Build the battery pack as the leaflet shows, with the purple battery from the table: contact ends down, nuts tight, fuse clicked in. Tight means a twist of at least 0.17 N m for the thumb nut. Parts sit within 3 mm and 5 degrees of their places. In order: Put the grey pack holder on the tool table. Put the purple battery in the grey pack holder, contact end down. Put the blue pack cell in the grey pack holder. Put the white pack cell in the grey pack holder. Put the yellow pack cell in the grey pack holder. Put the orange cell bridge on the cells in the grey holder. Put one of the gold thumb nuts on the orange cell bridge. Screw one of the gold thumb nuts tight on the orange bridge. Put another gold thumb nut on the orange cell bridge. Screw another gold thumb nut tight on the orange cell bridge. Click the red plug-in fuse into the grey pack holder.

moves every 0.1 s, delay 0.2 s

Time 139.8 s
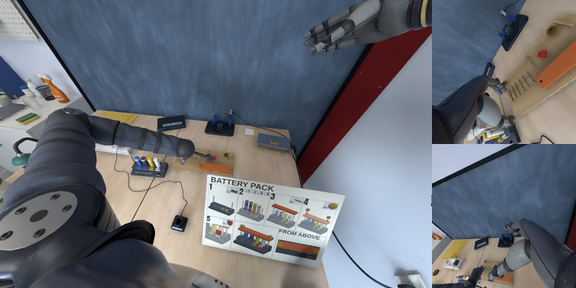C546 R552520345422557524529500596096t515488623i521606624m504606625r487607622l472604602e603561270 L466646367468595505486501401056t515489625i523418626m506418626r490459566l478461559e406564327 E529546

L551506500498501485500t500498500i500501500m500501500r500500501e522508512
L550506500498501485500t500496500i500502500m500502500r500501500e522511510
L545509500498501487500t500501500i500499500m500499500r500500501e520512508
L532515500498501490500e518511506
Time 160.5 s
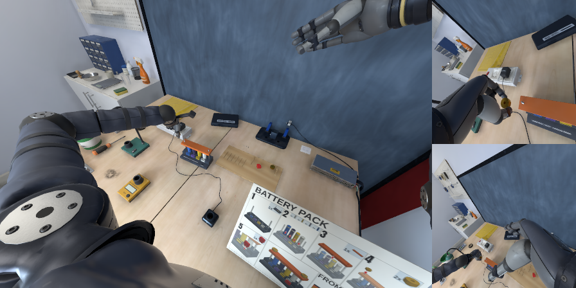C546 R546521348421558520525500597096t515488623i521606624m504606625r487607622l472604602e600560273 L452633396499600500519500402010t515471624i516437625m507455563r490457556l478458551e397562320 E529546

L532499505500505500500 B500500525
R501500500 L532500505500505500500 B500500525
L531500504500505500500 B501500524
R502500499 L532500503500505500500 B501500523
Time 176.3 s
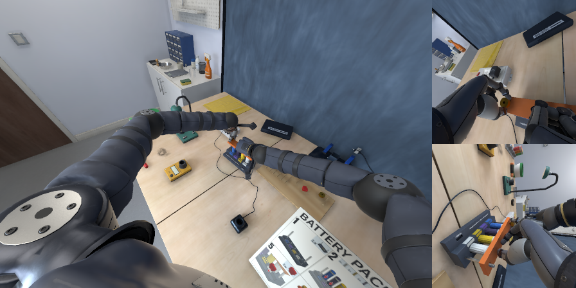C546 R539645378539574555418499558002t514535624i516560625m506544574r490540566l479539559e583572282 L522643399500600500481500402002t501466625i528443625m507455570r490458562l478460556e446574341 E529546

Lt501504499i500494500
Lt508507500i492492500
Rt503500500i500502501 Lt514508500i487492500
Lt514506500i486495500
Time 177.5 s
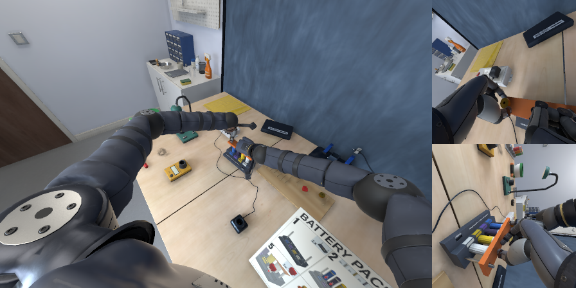C546 R539645378539574556418499558002t515535624i516559625m506544574r490540566l479539559e583572281 L522643399500600500481500402009t514470624i516436626m507455570r490458562l478460556e446574340 E529546

Lt497486497i505514496
Ri500502501 Lt498485498i504515496
Lt499485498
Li499514496
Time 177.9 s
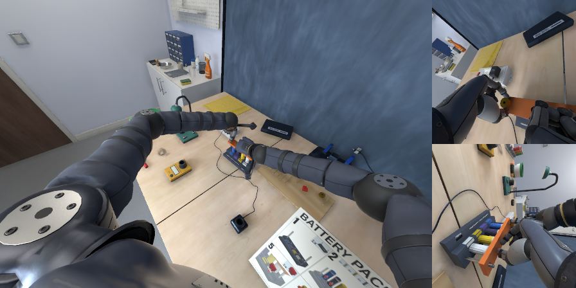C546 R539645378539574555418499558001t515535624i516559626m506544574r490540566l479539559e583572281 L521644399500600500481500402005t506467624i524439625m507455570r490458562l478460556e446574340 E529546

Lt497498500i502502500
Lt497500500i504499500
Lt496502500i505497500
Lt499503500i502496500
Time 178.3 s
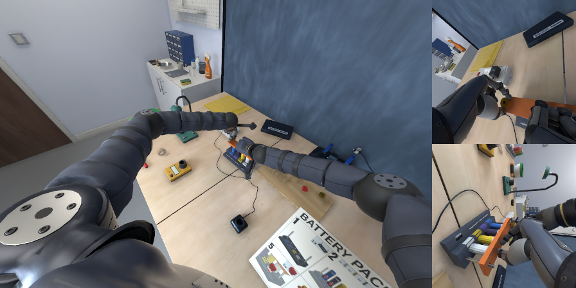C546 R539645378539574556418499558001t515535624i516559626m506544574r490540566l479539559e583572282 L521643399500600500481500402002t501466624i529442625m507455570r490458562l478460556e446574340 E529546

Lt505506500i495493500
Lt512508500i488492500
Lt515507500i485494500
Ri500502500 Lt512502500i490499500
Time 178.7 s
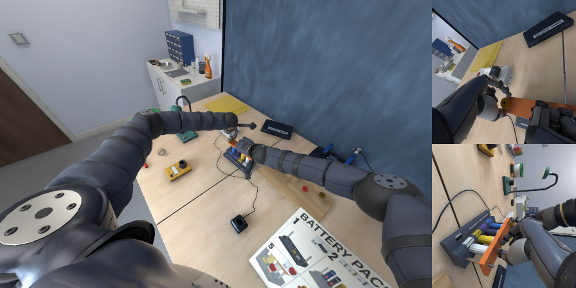C546 R539645378539574556418499558001t515535624i516559626m506544574r490540566l479539559e583572281 L521644399500600500481500402011t505471625i525435625m507455570r490458562l478460556e446574340 E529546

Lt506495499i496506499
Lt502488498i500512498
Lt501486497i502514497
Lt498489497
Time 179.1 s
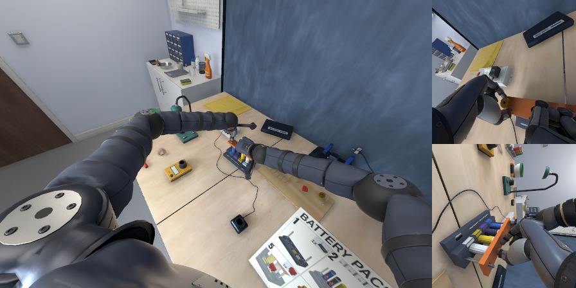C546 R539645378539574555418499558001t515535624i516559625m506544574r490540566l479539559e583572281 L521644399500600500481500402010t516470624i515436625m507455570r490458562l478460556e446574340 E529546

Rt502500501 Lt497489497
Lt496489497i503513496
Lt496488497i504513496
Lt496487497i505513496
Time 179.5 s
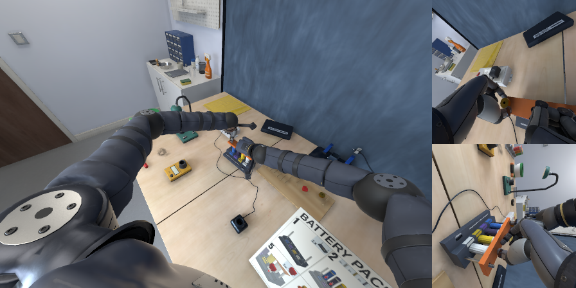C546 R539645378539574555418499558001t515535625i516559625m506544574r490540566l479539559e583572281 L522644399500600500481500402009t514470624i516437626m507455570r490458562l478460556e446574340 E529546

Rt503499500 Lt497485497i504514496
Lt498485498i502514497
Ri500501501 Lt500484498i501514497
Li499513496
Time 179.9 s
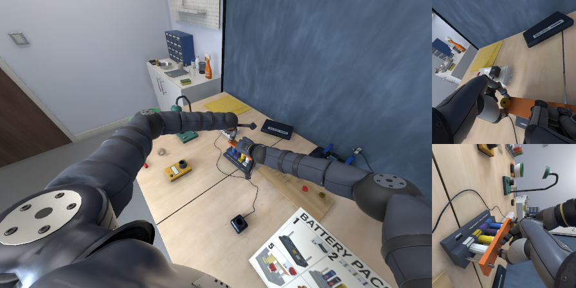C546 R539645378539574555418499558001t515535625i516559625m506544574r490540566l479539559e583572281 L522644398500600500481500402005t506468624i524440625m507455570r490458562l478460556e446574340 E529546

L500502502t497498500i504500500
Lt496501500i505496500
Lt497502500i504495500
Ri500502500 Lt502505500i499493500
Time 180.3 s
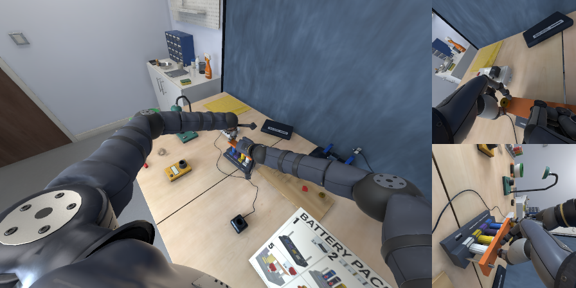C546 R539645378539574556418499558001t515535625i516559626m506544574r490540566l479539559e583572282 L522644399500600500481500402002t500467625i529443625m507455570r490458562l478460556e446574340 E529546

Lt509507500i491492500
Lt515507500i486493500
Rt503499500 Lt513504499i487497500
Lt508498499i493503500
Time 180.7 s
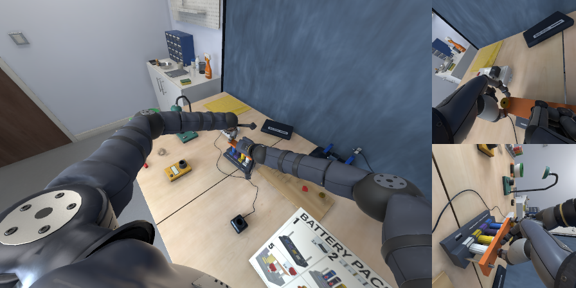C546 R539645378539574555418499558001t515535625i516559625m506544574r490540566l479539559e583572281 L522644399500600500481500402013t508473625i522433625m507455570r490458562l478460556e446574340 E529546

Lt503491498i499510498
Lt501487497i501514497
Lt498488498i502513497
hold
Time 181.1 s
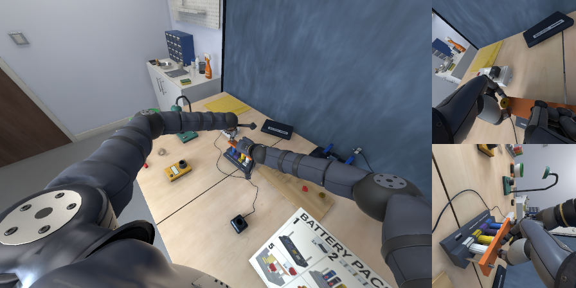C546 R539645378539574555418499558002t515535624i516559625m506544574r490540566l479539559e583572281 L522644399500600500481500402009t516470624i515436625m507455570r490458562l478460556e446574340 E529546

Lt497489497i503513496
Lt497488497i504513496
Lt496487497i505513496
Lt496486497i504514496
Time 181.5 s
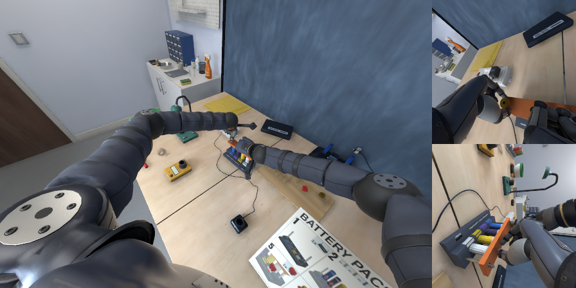C546 R539645378539574556418499558002t515535624i516559625m506544574r490540566l479539559e583572281 L522644399500600500481500402008t513469624i517437626m507455570r490458562l478460556e446574340 E529546

Lt497485497i503514496
Lt499485498i501514497
Lt501485498i500513497
Lt496497500i503501500
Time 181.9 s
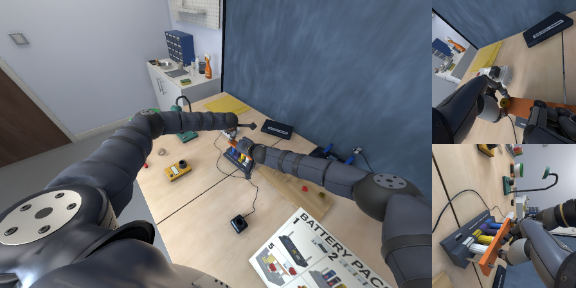C546 R539645378539574556418499558002t515535624i516559625m506544574r490540566l479539559e583572281 L522644398500600500481500402003t505467624i525442625m507455570r490458562l478460556e446574340 E529546

Lt495500500i505498500
Lt495501499i505496500
Lt499503499i501495500
Rt504500500 Lt506507500i494493500
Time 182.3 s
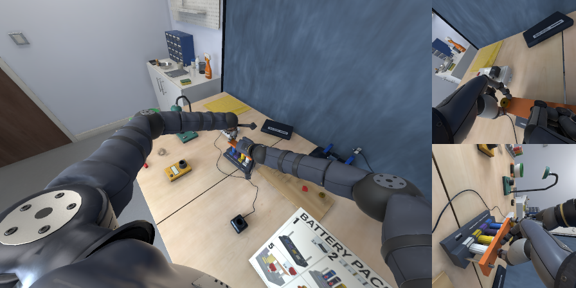C546 R539645378539574556418499558002t515535624i516559625m506544574r490540566l479539559e583572281 L521644399500600500481500402003t499467625i531441626m507455570r490458562l478460556e446574340 E529546

Lt513508500i487492500
Lt515506500i486494500
Lt511501499i491500499
Lt505493499i497507499
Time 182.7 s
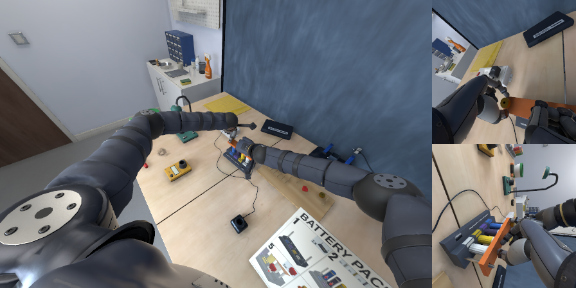C546 R539645378539574556418499558002t515534624i516559625m506544574r490540566l479539559e583572281 L522644399500600500481500402016t513474624i517432625m507455570r490458562l478460556e446574340 E529546

Lt502487498i501513498
Lt501487497i502514497
Rt504500501 Lt498489498
Lt497489497
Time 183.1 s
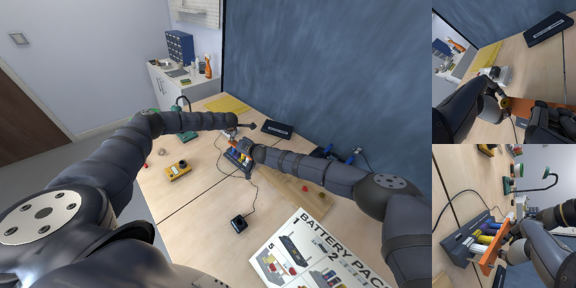C546 R539645378539574556418499558002t515534624i516559625m506544574r490540566l479539559e583572281 L522644399500600500481500402009t516469624i516436625m507455570r490458562l478460556e446574340 E529546

Lt496489497i503513496
Lt496488497i504514496
Lt496487497i505514496
Lt496486497i504514496
Rt504499500 Lt498485498i502514496
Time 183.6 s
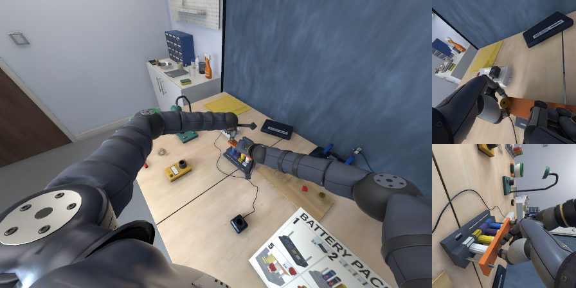C546 R539645378539574555418500558001t515535625i516559626m506544574r490540566l479539559e583572281 L522644399500600500481500402008t512469624i520437626m507455570r490458562l478460556e446574340 E529546

Lt500485498i500514496
Ri500501501
Lt496499500i504500500
Lt495501500i505497500
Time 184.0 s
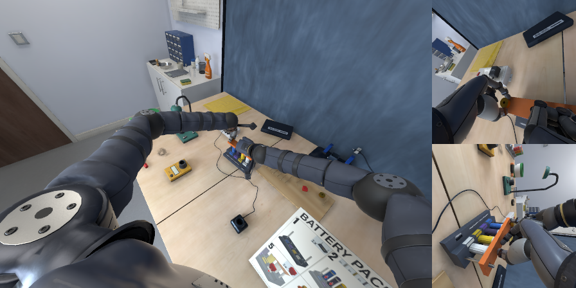C546 R539645378539574555418500558001t515535624i516559625m506544574r490540566l479539559e583572282 L522644398500600500481500402002t503466624i526442625m507455570r490458562l478460556e446574340 E529546

Lt497503500i503496500
Lt503506499i497493500
Ri500502500 Lt511508500i490492500
Lt515507500i486493500
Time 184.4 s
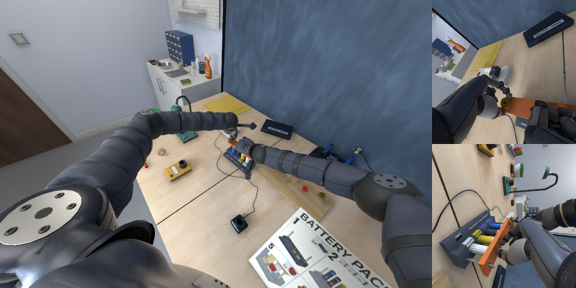C546 R539645378539574556418499558001t515534624i516558626m506544574r490540566l479539559e583572281 L522644399500600500481500402005t499467624i530439625m507455570r490458562l478460556e446574340 E529546

Lt513503500i489498500
Lt507496499i494505500
Lt503489498i500511498
Lt501486497i502514497
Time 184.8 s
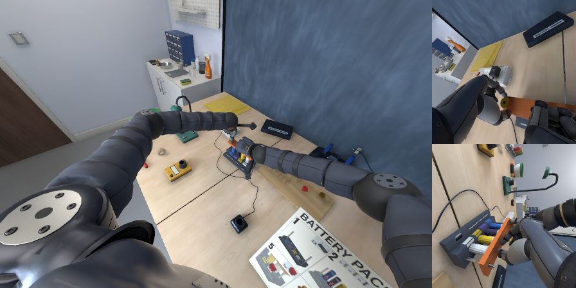C546 R539645378539574555418499558001t515535624i516559626m506544574r490540566l479539559e583572281 L522644399500600500481500402014t516473624i515434625m507455570r490458562l478460556e446574340 E529546

Lt498489498i502513497
hold
Lt497489497i503513496
Lt496488497i504513496
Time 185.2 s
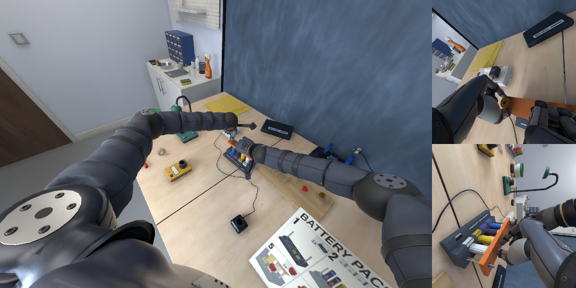C546 R539645378539574555418500558001t515535624i516559626m506544574r490540566l479539559e583572281 L522644399500600500481500402009t515470624i515436626m507455570r490458562l478460556e446574340 E529546

Lt496487497i505513496
Lt497486497i505514496
Lt498485497i503514496
Lt500484498i501514497
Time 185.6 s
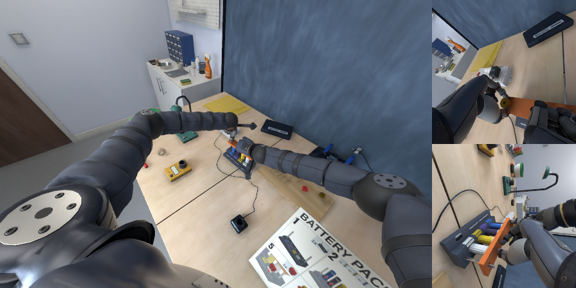C546 R539645378539574555418500558001t515535624i516559626m506544574r490540566l479539559e583572282 L522644399500600500481500402007t508469624i522439625m507455570r490458562l478460556e446574340 E529546

Li499513497
Lt497497500i503500500
Lt496501500i505497500
L500502502t496502500i504496500
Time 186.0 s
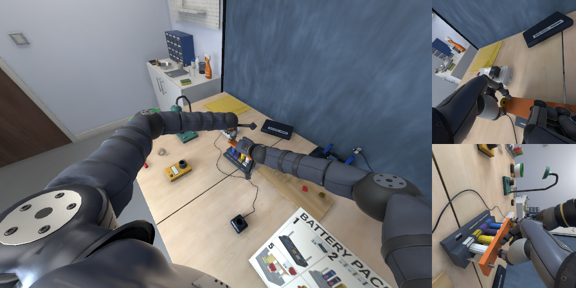C546 R539645378539574555418499558001t515535624i516559626m506544574r490540566l479539559e583572282 L522644398500600500481500402001t502465624i527444625m507455570r490458562l478460556e446574340 E529546

Lt501504500i500494500
Lt508507500i493492500
Lt514508500i487492500
Lt514506500i486495500
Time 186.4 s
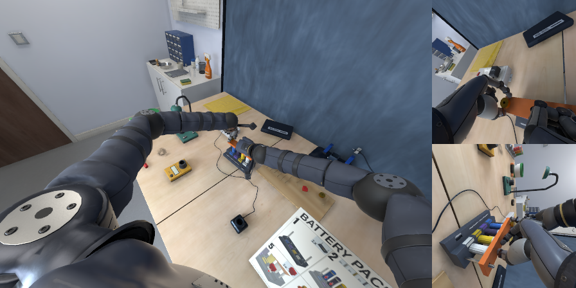C546 R539645378539574555418500558001t515535624i516559626m506544574r490540566l479539559e583572281 L522644398500600500481500402009t502470625i528437625m507455570r490458562l478460556e446574340 E529546

Lt509499499i492501499
Lt504491498i497509498
Lt501486497i501514497
Lt498488498i502514498
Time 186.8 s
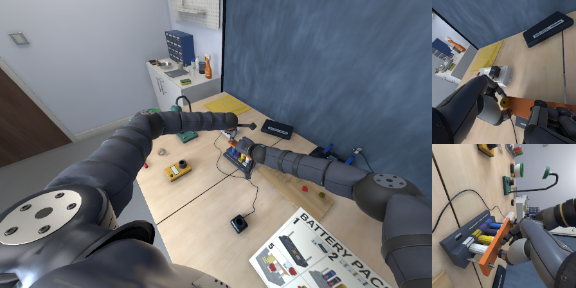C546 R539645378539574555418500558001t515535624i516559626m506544574r490540566l479539559e583572281 L522644399500600500481500402010t516470624i515435625m507455570r490458562l478460556e446574340 E529546

hold
Lt497489498i503513497
Lt497488497i504513496
Lt496487497i504513496
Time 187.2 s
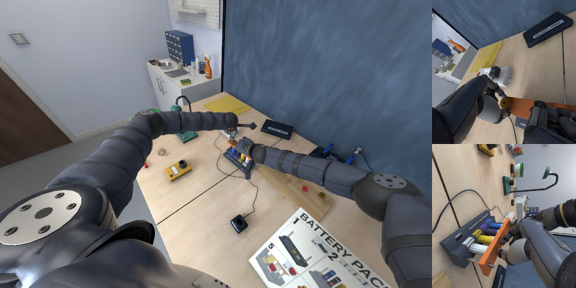C546 R539645378539574555418499558001t515535624i516559626m506544574r490540566l479539559e583572281 L522644399500600500481500402008t514469624i517436626m507455570r490458562l478460556e446574340 E529546

Lt496486497i504514496
Lt497485497i503514496
Li503514496
Lt501485497i501514496
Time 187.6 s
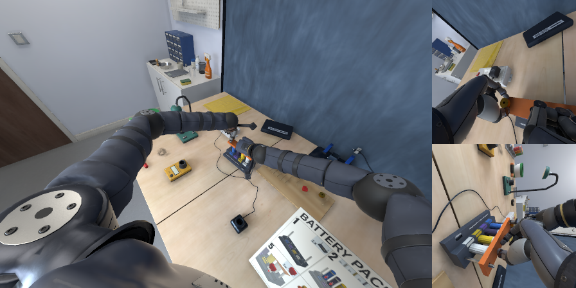C546 R539645378539574555418499558001t515535624i516559626m506544574r490540566l479539559e583572282 L522644398500600500481500402005t506467624i524440625m507455570r490458562l478460556e446574340 E529546

Lt496497500i503502500
Lt495499500i504498500
Lt494501500i504496500
Lt498503499i502495500
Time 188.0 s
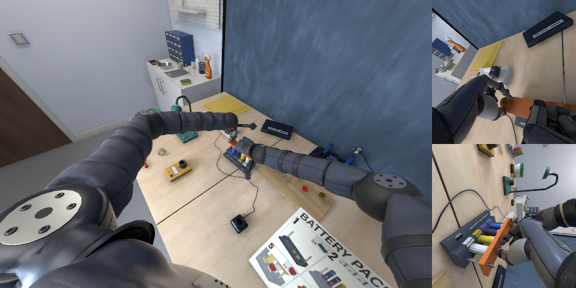C546 R539645378539574555418499558001t515535624i516559626m506544574r490540566l479539559e583572282 L522644398500600500481500402002t501466625i529443625m507455570r490458562l478460556e446574340 E529546

Lt505506500i495493501
Lt512508500i488492500
Lt515507500i485494500
Lt512502500i490499500
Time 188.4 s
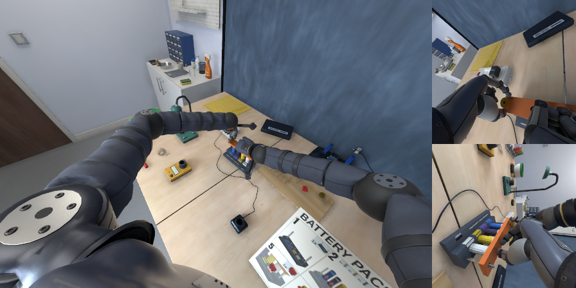C546 R539645378539574555418500558001t515535624i516559626m506544574r490540566l479539559e583572281 L521644398500600500481500402013t508472624i522434625m507455570r490458562l478460556e446574340 E529546

Rt503499500 Lt506495499i496506499
Lt502488498i500512498
Lt501486497i502514497
Lt498489498i502513497
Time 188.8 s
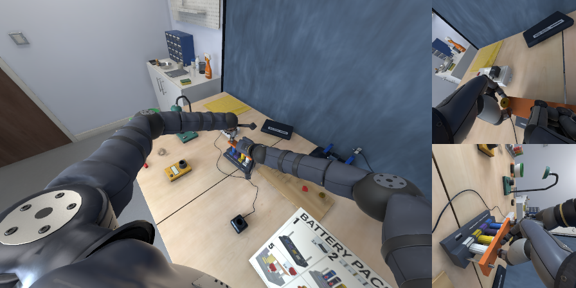C546 R539645378539574555418499558002t515534624i516559625m506544574r490540566l479539559e583572281 L522644399500600500481500402010t516470624i515435625m507455570r490458562l478460556e446574340 E529546

Lt497490497i503513496
Lt496489497i503514496
Lt496488497i504514496
Lt496487497i504514496
Lt497486497i504515496
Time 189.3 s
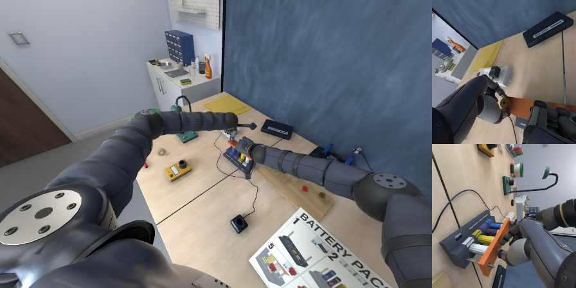C546 R539645378539574556418499558002t515534624i516559625m506544574r490540566l479539559e583572281 L522644398500600500481500402008t513469624i517436626m507455570r490458562l478460556e446574340 E529546

Lt498485498i503515496
Lt500485498
Li499513496
Lt497499500i504501500
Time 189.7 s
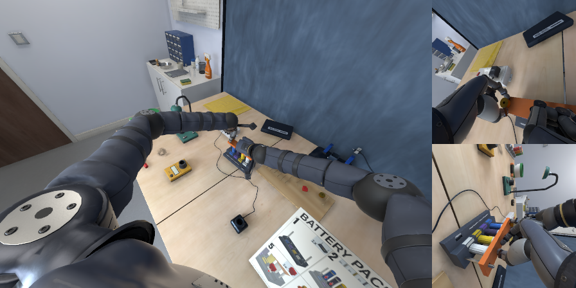C546 R539645378539574556418499558002t515534624i516559625m506544574r490540566l479539559e583572281 L522644398500600500481500402003t504467624i525441625m507455570r490458562l478460556e446574340 E529546

Rt504500501 Lt496501500i506498500
Lt497502500i504497500
Lt502505500i498494500
R500509499 Lt509508500i491492500
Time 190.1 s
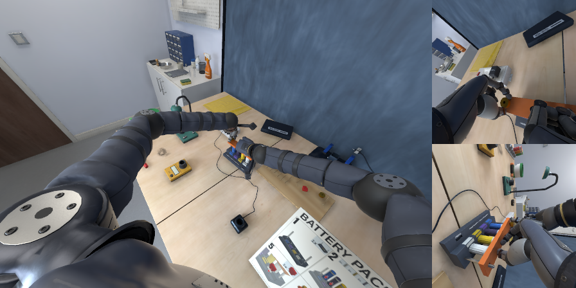C546 R539645378539574556418499558001t515535624i516559625m506544574r490540566l479539559e583572281 L522644398500600500481500402003t499466624i531441625m507455570r490458562l478460556e446574340 E529546

Lt515508500i486493500
R500508500i501501500 Lt514504500i488497500
Lt508498499i493503499
Lt503491498i499509498
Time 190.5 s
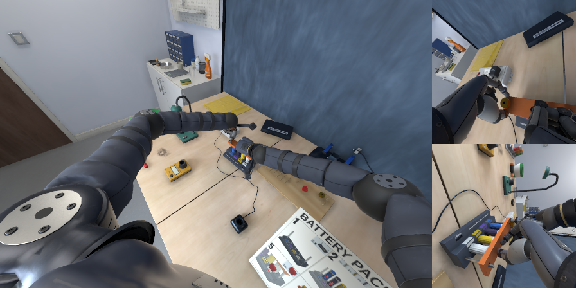C546 R539645378539574555418500558001t515535625i516559626m506544574r490540566l479539559e583572282 L522644399500600500481500402015t511474625i519433625m507455570r490458562l478460556e446574340 E529546

Lt501486497i501513497
Lt498488497i502513497
hold
Lt497489498i503513497
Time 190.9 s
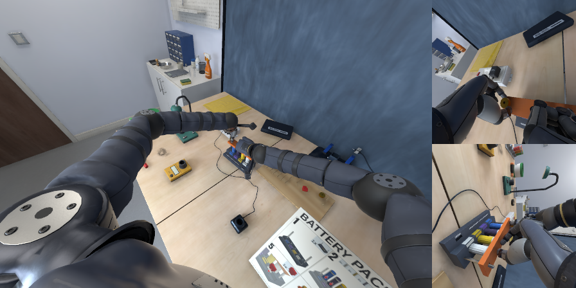C546 R539645378539574555418500558001t515535625i516559625m506544574r490540566l479539559e582572281 L522644399500600500481500402009t516469624i515436625m507455570r490458562l478460556e446574340 E529546

Ri500501501 Lt497488498i504513497
Rt504500500 Lt496487497i504513496
Lt497486497i504514496
R501508499 Lt498485497i503514496
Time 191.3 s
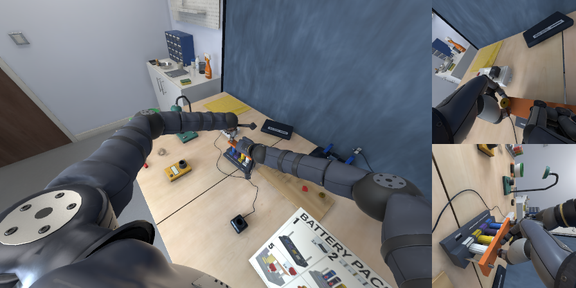C546 R539645378539574555418500558001t515535625i516559625m506544574r490540566l479539559e582572282 L522644399500600500481500402008t512469624i519437626m507455570r490458562l478460556e446574340 E529546

Rt503500499 Lt499484498i502514497
Ri500502500 Li500513497
Lt496497500i503501500
Lt496500500i505498500
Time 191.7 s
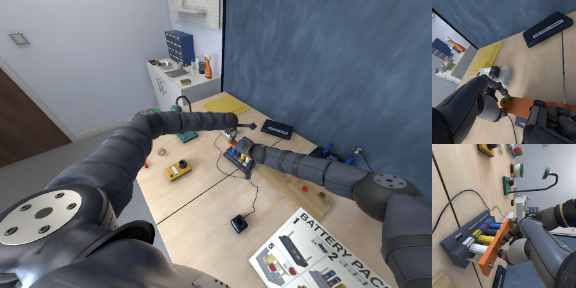C546 R539645378539574556418499558001t515535624i516559626m506544574r490540566l479539559e583572282 L522644398500600500481500402002t504466625i526442625m507455570r490458562l478460556e446574340 E529546

Lt496502500i505496500
Rt503500501 L500502502t499503499i501495500
Lt507507500i494492500
Lt513508500i487492500
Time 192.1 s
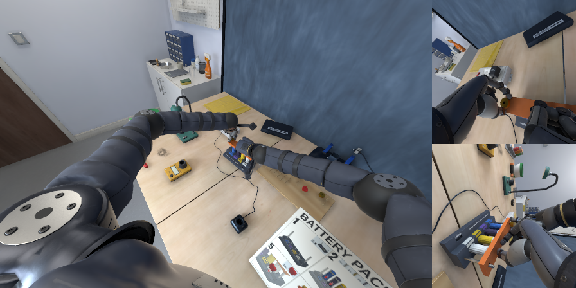C546 R539645378539574556418499558002t515535624i516559625m506544574r490540566l479539559e583572281 L522644398500600500481500402004t499467625i531441625m507455570r490458562l478460556e446574340 E529546

Lt515506500i486494500
Lt510501499i491500499
Lt505493499i497507499
Ri500500501 Lt502487498i501513498
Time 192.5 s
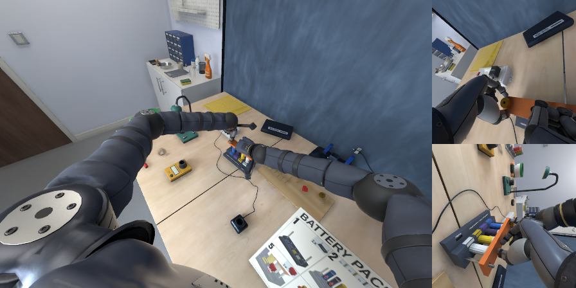C546 R539645378539574555418499558001t515535624i516559625m506544574r490540566l479539559e583572281 L522644399500600500481500402015t513474625i517432625m507455570r490458562l478460556e446574340 E529546

Rt502499501 Lt501487497i502514497
Lt498489497
Ri500501500 Lt497489497
Lt496489497i503513496
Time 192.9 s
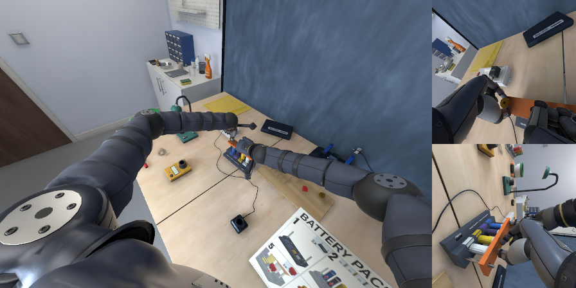C546 R539645378539574555418499558001t515535625i516558626m506544574r490540566l479539559e583572281 L522644399500600500481500402008t516469624i516436625m507455570r490458562l478460556e446574340 E529546

Rt502499500 Lt496488497i505514496
Lt496487497i505514496
Lt497486497i504514496
Rt502499500 Lt499485498i502514497
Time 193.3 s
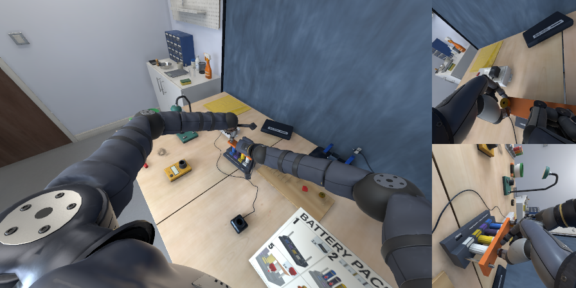C546 R539645378539574555418499558001t515535625i516559626m506544574r490540566l479539559e583572281 L522644398500600500481500402007t511469624i520438625m507455570r490458562l478460556e446574340 E529546

Ri500501500 Lt500485498
Li499512497
Lt495499500i503499500
Lt494501500i505496500
